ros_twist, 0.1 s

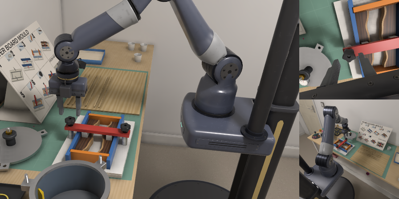R 558 168 930, 1 -1 -100, -100 -5 -1, 45. Base. Camera 277 1021 1501, 2 -86 -50, -99 -7 8

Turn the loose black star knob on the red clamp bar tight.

twist: {linear: {x: -0.110, y: 0.006, z: 0.208}, angular: {x: 0.00, y: 0.00, z: 0.00}}
gripper: {position: 0.070}
cmd_vel: {linear: {x: 0.000, y: 0.000}, angular: {z: 0.00}}
